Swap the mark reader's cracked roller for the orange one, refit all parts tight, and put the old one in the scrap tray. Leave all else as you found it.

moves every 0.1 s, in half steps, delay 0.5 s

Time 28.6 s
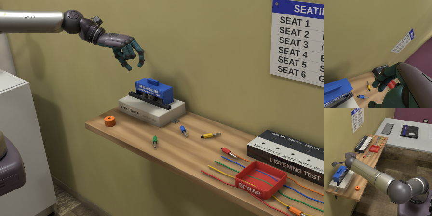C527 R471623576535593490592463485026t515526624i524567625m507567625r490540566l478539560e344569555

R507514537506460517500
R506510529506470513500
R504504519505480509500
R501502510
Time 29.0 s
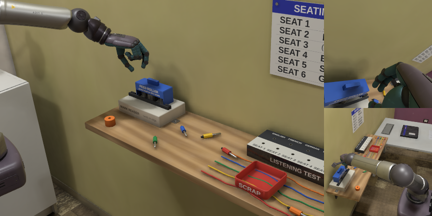C527 R473627584525597497596475509026t515526624i524567625m507567625r490540566l478539560e355557547

hold
hold
hold
hold
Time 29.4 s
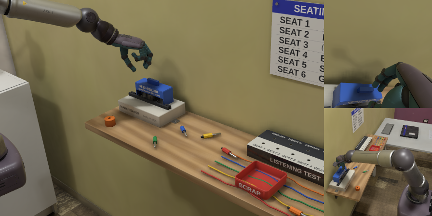C527 R474629589517598504595482526026t515526624i524567625m507567625r490540566l478539560e366550539

R501498496
hold
R501496494
hold
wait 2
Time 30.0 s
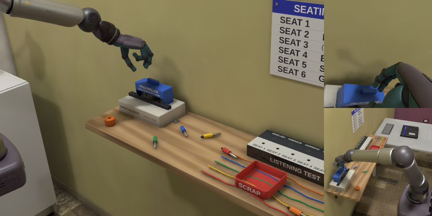C527 R473629590516599505595483528026t515526624i524567625m507567625r490540566l478539560e368549538

hold
R503502496500494500500
R506506497498490502500
R514512498497480506500
R520520501495472509500
R528524500494462511500
R532526500492456513500
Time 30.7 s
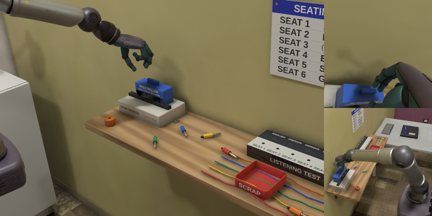C527 R474629590516599505595483528026t515526624i524567625m507567625r490540566l478539560e368549538

R534526500492454513500
R532528502492454513500
R530532502494456511500
R528538502496462512500
